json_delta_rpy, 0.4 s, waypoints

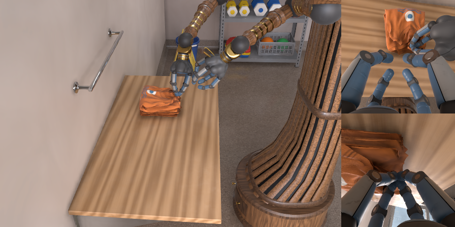R 649 -66 84, 15 43 -89, -76 63 17, 0, tips 0 -12 178, 10 -2 179, -1 5 178, -13 1 181. L 553 32 208, 67 -13 -73, 47 -69 55, 36, tips 0 28 179, 28 0 179, 0 -28 179, -28 0 179. Base. Camera 668 1550 1080, 1 -82 -57, -100 0 -3

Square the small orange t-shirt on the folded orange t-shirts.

{"right": {"position": {"x": 0.0, "y": -10.0, "z": 2.0}, "rotation": {"roll": -0.5, "pitch": -0.4, "yaw": 0.1}, "thumb": {"thumb_x": 0.0, "thumb_y": 11.0, "thumb_z": -6.0}, "index": {"index_x": -17.0, "index_y": 2.0, "index_z": -10.0}, "middle": {"middle_x": 1.0, "middle_y": -15.0, "middle_z": -10.0}, "ring": {"ring_x": 22.0, "ring_y": -1.0, "ring_z": -13.0}}, "left": {"position": {"x": -0.1, "y": 0.0, "z": 0.4}, "rotation": {"roll": 0.1, "pitch": -0.5, "yaw": 0.0}, "grip": 0.19, "thumb": {"thumb_x": 0.0, "thumb_y": 0.7, "thumb_z": 0.0}, "index": {"index_x": 0.6, "index_y": -0.2, "index_z": 0.2}, "middle": {"middle_x": -0.2, "middle_y": -0.9, "middle_z": 0.1}, "ring": {"ring_x": -0.1, "ring_y": -0.1, "ring_z": 0.0}}}
